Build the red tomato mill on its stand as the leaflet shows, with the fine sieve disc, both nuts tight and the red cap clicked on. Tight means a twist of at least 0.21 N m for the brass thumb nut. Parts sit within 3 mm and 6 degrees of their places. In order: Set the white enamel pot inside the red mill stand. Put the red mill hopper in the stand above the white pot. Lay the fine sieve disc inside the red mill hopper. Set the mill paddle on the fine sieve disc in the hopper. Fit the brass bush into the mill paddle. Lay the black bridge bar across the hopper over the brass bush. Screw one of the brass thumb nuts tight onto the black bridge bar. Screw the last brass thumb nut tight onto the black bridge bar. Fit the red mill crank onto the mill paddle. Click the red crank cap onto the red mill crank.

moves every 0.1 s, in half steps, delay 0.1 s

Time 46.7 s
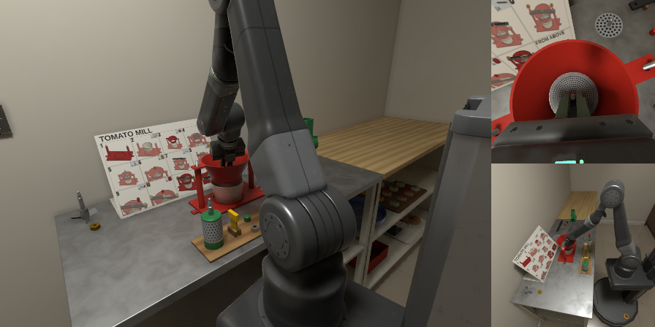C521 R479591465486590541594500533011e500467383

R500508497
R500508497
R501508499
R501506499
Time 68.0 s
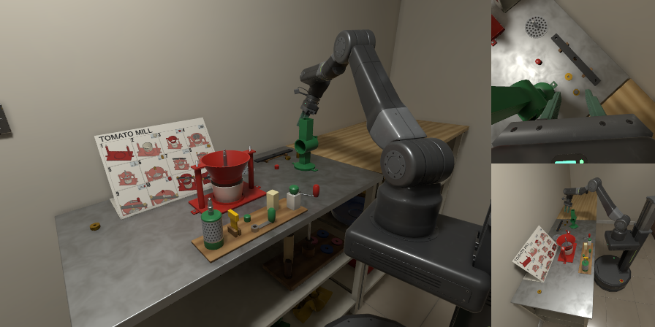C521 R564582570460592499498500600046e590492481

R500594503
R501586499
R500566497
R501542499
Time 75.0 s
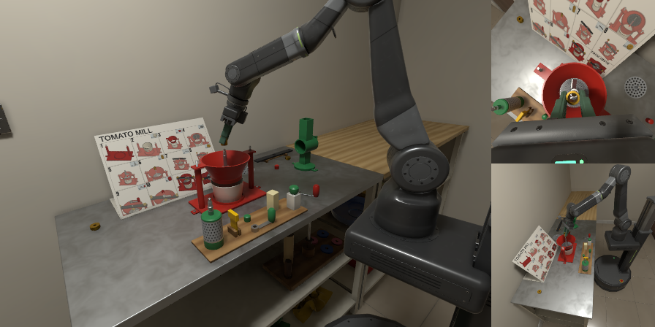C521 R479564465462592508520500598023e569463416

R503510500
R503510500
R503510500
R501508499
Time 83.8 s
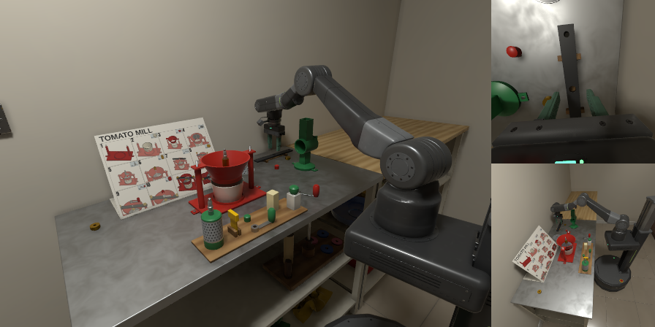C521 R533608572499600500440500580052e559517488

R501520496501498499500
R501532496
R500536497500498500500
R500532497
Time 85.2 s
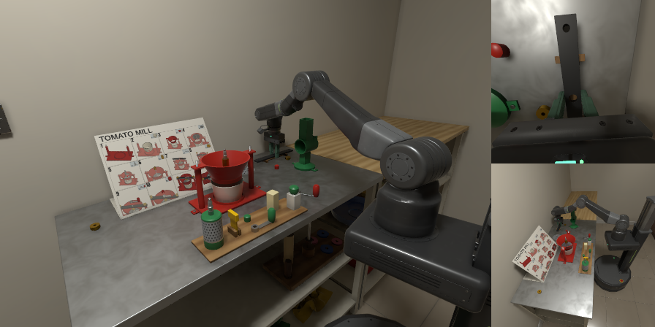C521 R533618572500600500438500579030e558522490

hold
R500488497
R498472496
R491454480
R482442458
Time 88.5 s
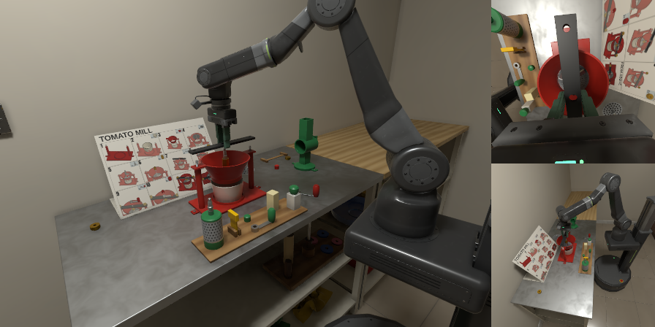C521 R479568464500600500439500579030e552471421

hold
hold
hold
R506498503
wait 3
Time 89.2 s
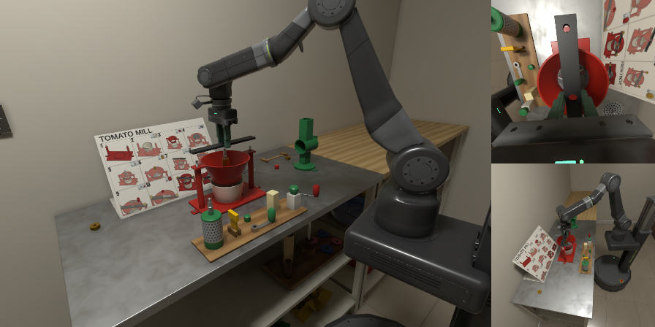C521 R480568465500600500439500579030e553471421

R503500500
R501504499
R501508499
R501510499
R501510501
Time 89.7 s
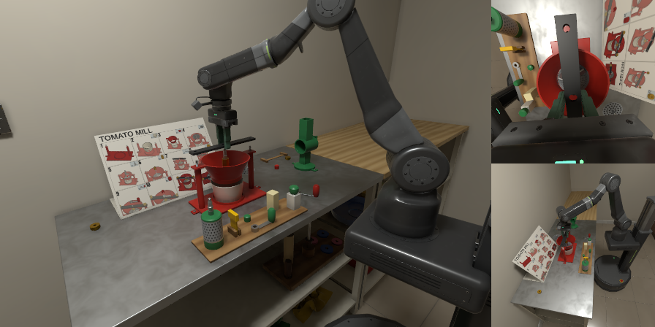C521 R479569465500600500439500579030e552471421

R501510501
R503508500
R504508498
R501508499
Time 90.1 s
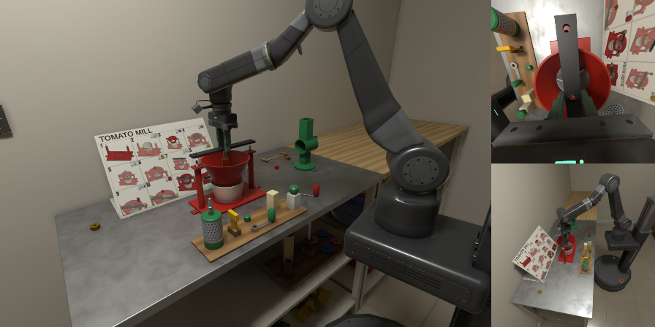C521 R479572465500600500439500579030e551472422

R501510499
R503510500
R503508500
R503508500
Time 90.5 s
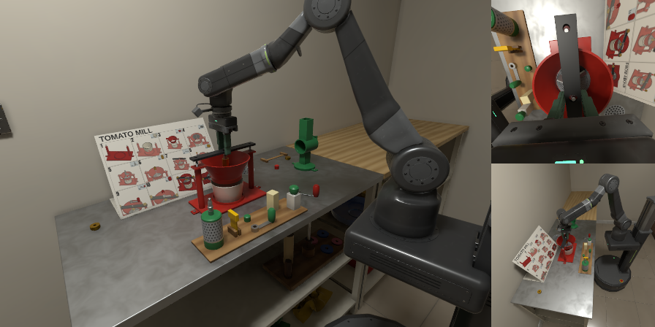C521 R479574465500600500439500579030e550473422

R503508500
R503510500
R503510500
R501508499
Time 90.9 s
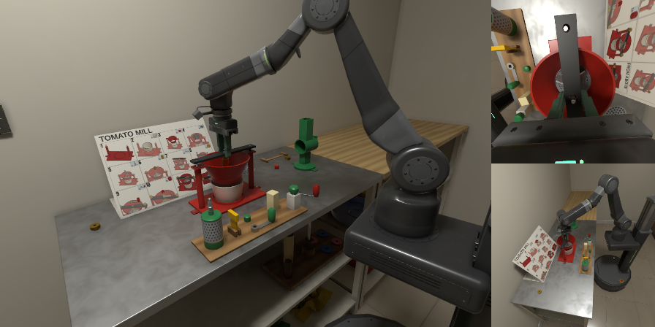C521 R479576465500600500439500579030e549473422

R501508499
R503508500
R503508500
R503506500
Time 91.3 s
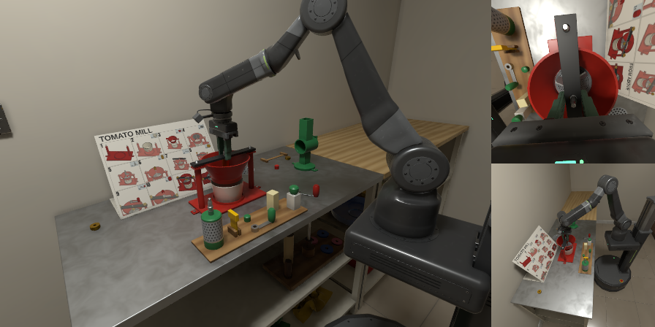C521 R479579465500600500439500579030e548474423

hold
hold
R503494500
R503484500
R503476500
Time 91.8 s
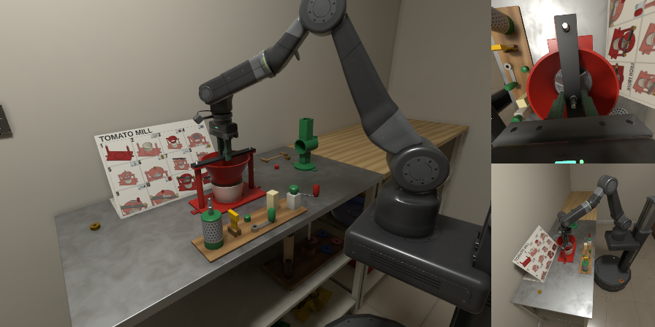C521 R479579465500600500439500579030e548474423

R501474499
R501474499
R503476500
R503476500
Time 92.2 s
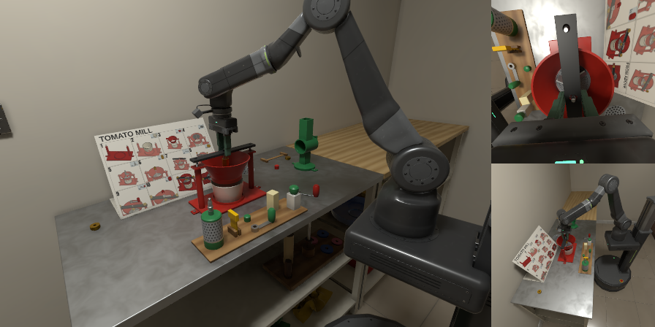C521 R479574465500600500439500579030e550473422

R503476500
R503476500
R503478500
R500486500
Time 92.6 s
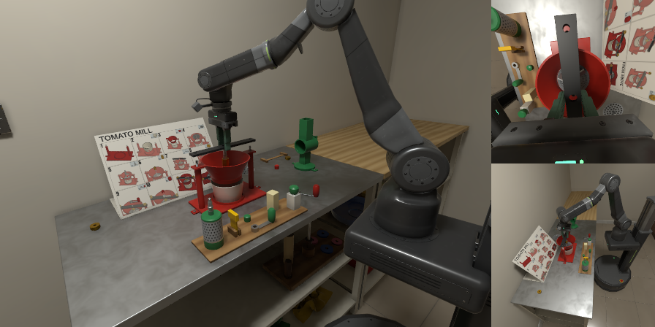C521 R479569465500600500439500579030e552471421

R501494499
hold
hold
R503498500
R503502500
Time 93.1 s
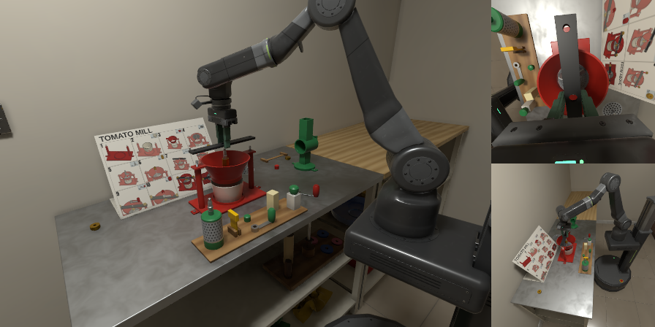C521 R479568465500600500439500579030e552471421

R503508500
R503510500
R503510500
R503508500
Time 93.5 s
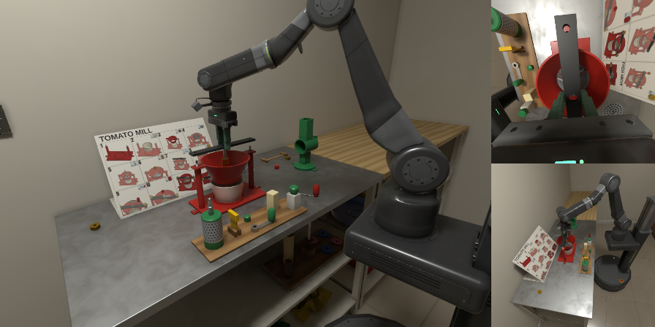C521 R479570465500600500439500579030e552472421

R503508500
R503510500
R503510500
R501508499
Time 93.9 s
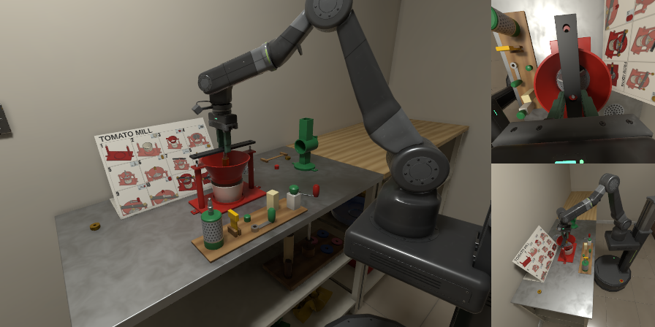C521 R479572465500600500439500579030e551472422

R501508499
R503510500
R503510500
R503508500
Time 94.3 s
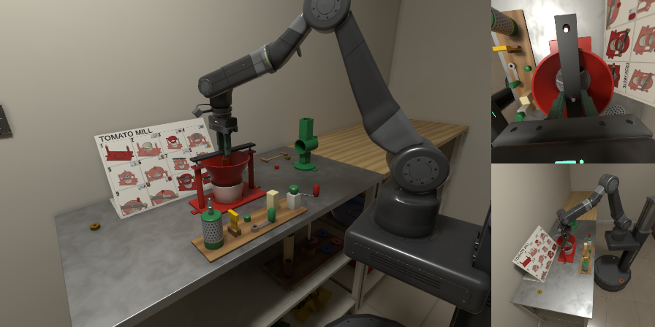C521 R479575465500600500439500579030e550473422

R503508500
R503508500
R501508499
R501508499
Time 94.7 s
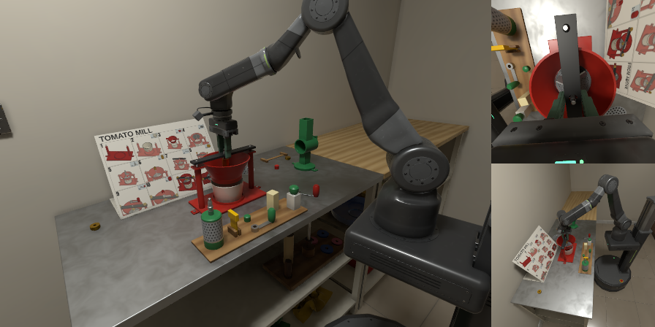C521 R479577465500600500439500579030e549473422

R503510500
R503510500
R503508500
hold
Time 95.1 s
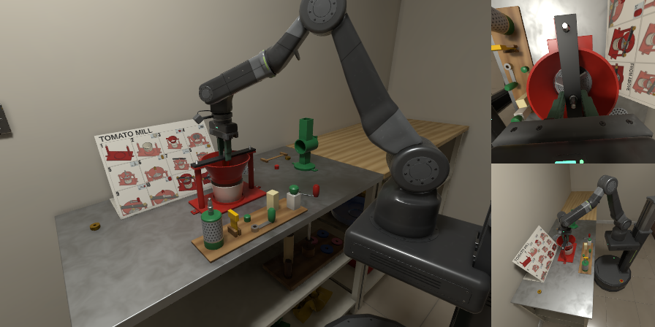C521 R479579465500600500439500579030e548474423

R503504500
hold
R503498500
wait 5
R501498499500500500521
hold
hold
hold
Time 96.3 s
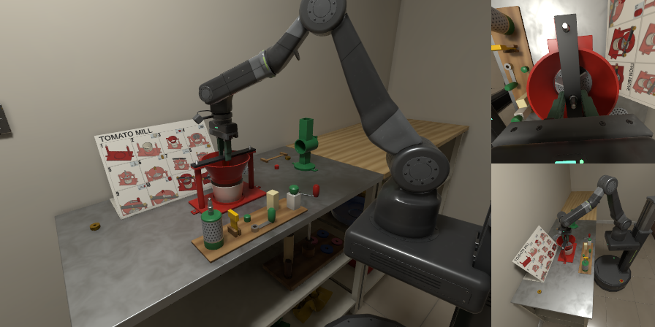C521 R479579465500600500439500579030e548474423

hold
hold
hold
R503486500
R503468500
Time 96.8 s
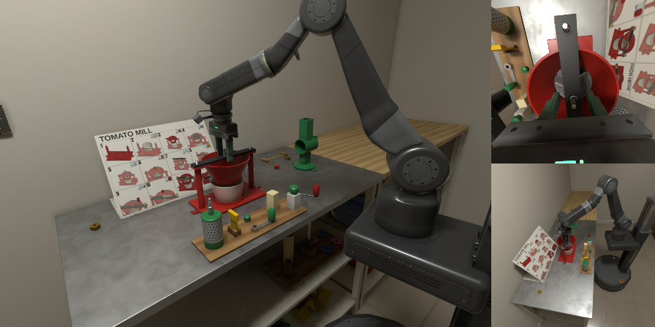C521 R479579465500600500439500579051e548474423

R503450500
R503440500
R515444519503500503500
R532458544507500507500
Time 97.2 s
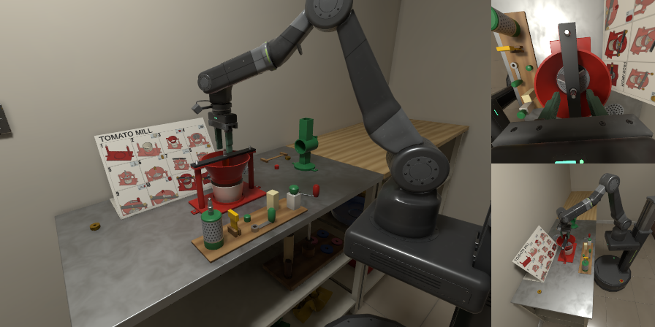C521 R479570465500600500439500579051e552472421

R547474567510500510500
R555488582514500511500
R559498589516502512500
R561498590516502512500
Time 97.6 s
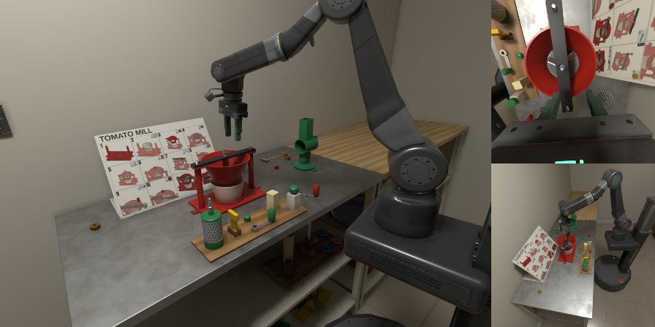C521 R488564478493600507439490579051e560468424

R561500590514502511500
R561502587513502510500
R559506586512502508500
R560510585509502505500
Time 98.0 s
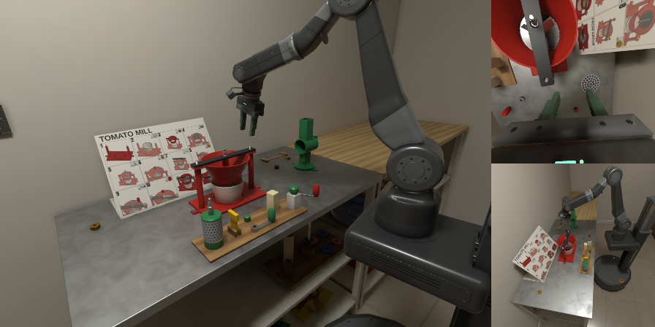C521 R501564498485597517442477578051e567466428

R560516585504502504500
R560520585
R560524582501502499500
R560530579498502496500
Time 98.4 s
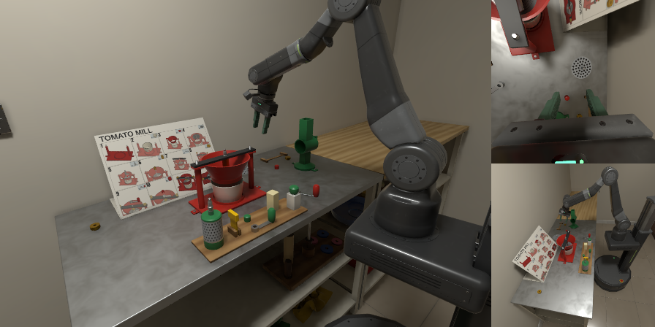C521 R514568517482596521444472578051e570467437

R559534578496502496500
R560536576493502493500
R560540573490502490500
R559544572490502490500
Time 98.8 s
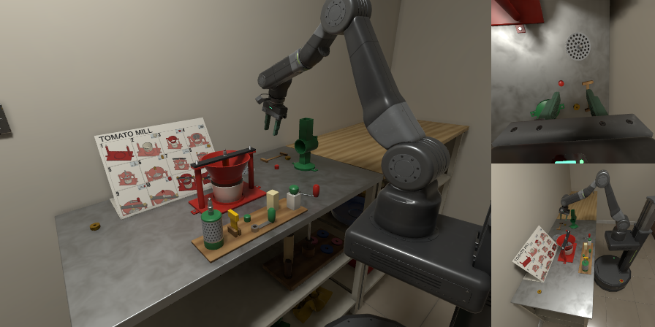C521 R527575535486597517444478580051e570474451

R557546571488502489500
R557546571488502489500
R554552568487502490500
R551560562488502492500
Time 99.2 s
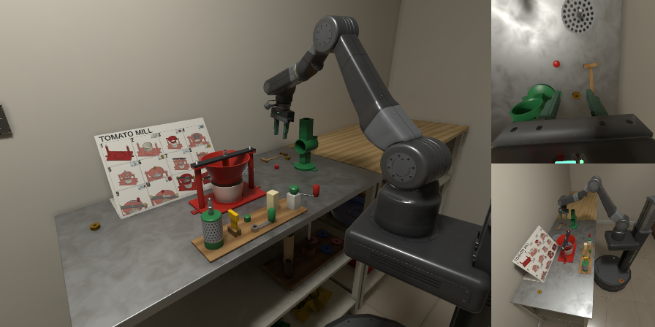C521 R540586551493599508444490582051e569485467

R542570551491500492500
R531578537494500495500
R516568521497500497500
R507550507500500497500
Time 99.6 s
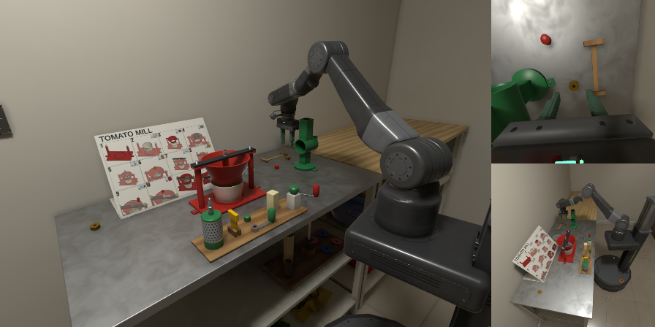C521 R549602563499600500444499583051e569501482

R501528499
R500510497
hold
hold
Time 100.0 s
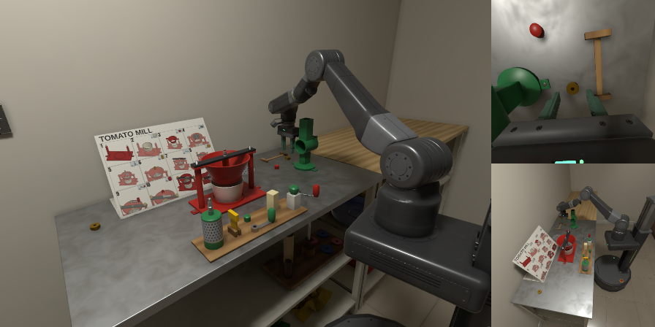C521 R550609564500600500444500583051e568505485

hold
hold
hold
R497496494
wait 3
